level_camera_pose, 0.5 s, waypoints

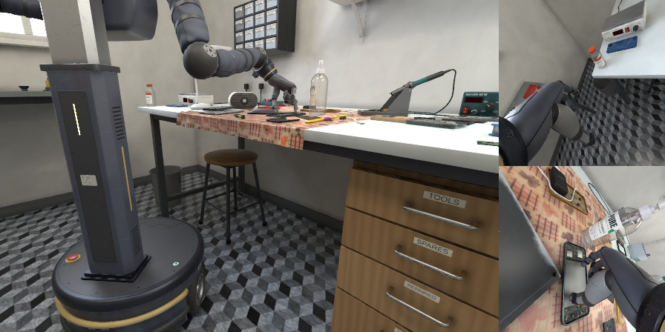R 140 78 991, 7 97 -25, 98 -1 22, 41, tips 14 9 125, 15 86 126, 6 44 68, -9 40 60, -21 40 55. L -712 -95 1278, 0 100 0, -8 0 -100, 72, tips 15 12 123, 15 -106 124, 6 -44 74, -10 -40 66, -22 -39 59. Base. Camera 856, 0 29 96, 100 0 0
R535520498507597475598499522041t500500500i500500500m500500500r500500500l500500500 L322476569500600500492500400072t500500500i500500500m500500500r500500500l500500500 B500500500

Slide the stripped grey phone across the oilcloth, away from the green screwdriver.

R535518498514596474592497538053t501492500i500507499m500500506r500499504l500499503
